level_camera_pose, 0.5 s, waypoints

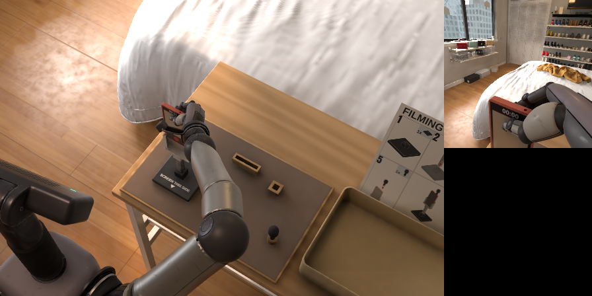R -119 1189 829, -60 68 42, 48 -12 87, 2, tips 14 30 104, 18 46 105, 3 44 105, -11 43 102. Base. Camera 1513, 0 85 53, 100 0 0
R470797457440568542548488587002t500500500i500500500m500500500r500500500 B500500500

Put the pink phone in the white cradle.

R470804457440568542548488587000t502538476i498476486m501485491r501497499
